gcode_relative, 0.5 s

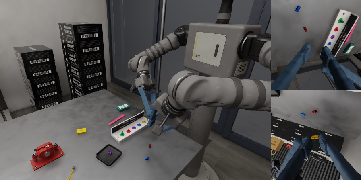R 540 105 116, 23 74 -63, -86 -15 -48, 15. L 581 179 113, -7 -52 -85, 31 -82 48, 23. Camera 896 541 492, -47 -77 -43, -85 52 1

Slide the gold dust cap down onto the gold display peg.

T1 G91 G1 X8.1 Y-4.6 Z4.1 A-18.9 B-30.8 C34.1 S12.3
T2 G91 G1 X36.6 Y-37.6 Z-3.1 A-1.4 B4.4 C4.2 S18.2
